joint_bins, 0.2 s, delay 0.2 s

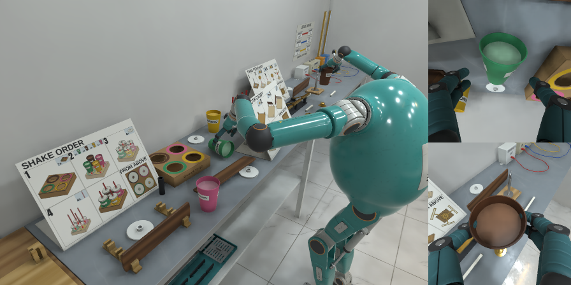R joints 48 75 -8 86 -138 79 -47, 595 -603 233, 61 -44 -66, -58 -81 1, 71, tips 0 -47 146, 12 42 147, -12 41 147. L joints 42 83 -27 114 67 -71 -38, 508 386 94, 48 2 -88, -16 99 -6, 104, tips 0 61 145, 12 -60 147, -12 -60 147. Torso joints 466. Base. Camera -397 1184 722, 68 -56 -48, -64 -77 0

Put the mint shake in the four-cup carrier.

128 128 128 128 128 128 128 115 128 128 128 128 128 128 128 128 128 123 128 125 130 123 134 121 209 128 128 128 128 128 128 128 128 128 128 128 128 128
